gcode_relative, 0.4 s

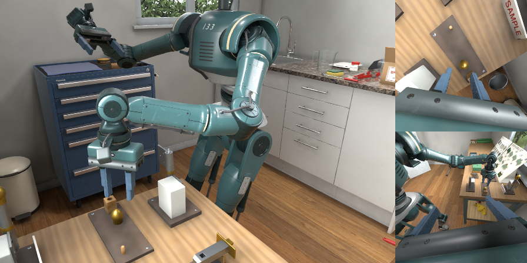R 446 -51 346, -27 84 -47, 91 38 16, 110. L 532 394 88, 4 2 -100, 78 -63 1, 44. Base. Camera 631 986 479, -42 -82 -38, -89 45 0

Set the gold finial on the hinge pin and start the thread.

T2 G91 G1 X9.3 Y3.7 Z-36.3 A-0.9 B1.5 C3.2 S43.7
